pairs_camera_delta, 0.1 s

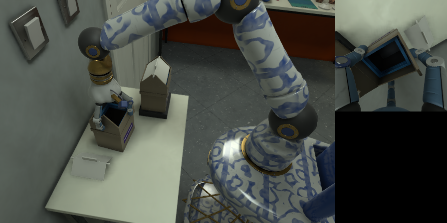R -187 11 678, -6 68 73, -97 14 -21, 102, tips 0 -65 147, 43 26 147, -53 31 147. Camera 656, 6 -67 -74

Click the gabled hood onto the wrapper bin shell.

position x=-1 y=+3 z=+4 rotation rx=+0.1 ry=-0.1 rz=+0.0 grip=-15 thumb thumb_x=+0 thumb_y=+33 thumb_z=-2 index index_x=-35 index_y=-19 index_z=-10 middle middle_x=+40 middle_y=-28 middle_z=-9
